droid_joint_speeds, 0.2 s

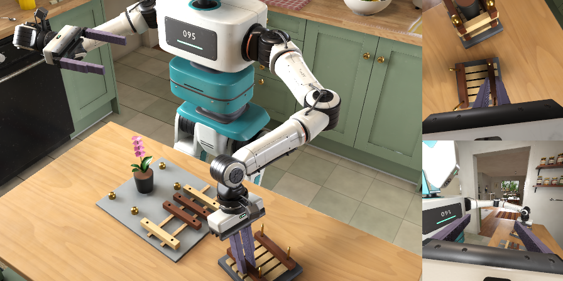R joints 64 37 -36 89 -36 82 -47, 412 -54 383, -37 93 -7, 93 35 -13, 128. L joints 86 57 -92 74 -108 85 94, 546 489 50, 7 28 -96, 97 -26 0, 17. Torso joints 396. Base. Camera 1130 837 952, -62 -48 -61, -61 80 -1

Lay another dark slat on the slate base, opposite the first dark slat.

[0.00, 0.00, 0.00, 0.00, 0.00, 0.00, 0.00, 0.00, -0.04, 0.00, -0.01, -0.01, -0.01, -0.05, 0.01, 1.00, 0.000, 0.000, 0.000, 0.00]
